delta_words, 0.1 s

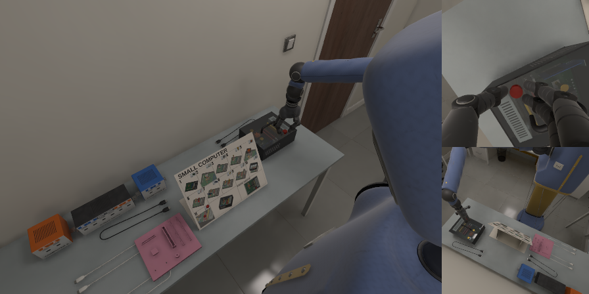R 339 943 976, 0 100 0, -99 1 -11, 27, tips 0 -26 177, 15 24 178, -15 24 178. Base. Camera 1065, -2 74 67, 100 3 0

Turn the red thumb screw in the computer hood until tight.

R away 1 ccw 24 open 1t500500500i500500500m500500500 B500500500
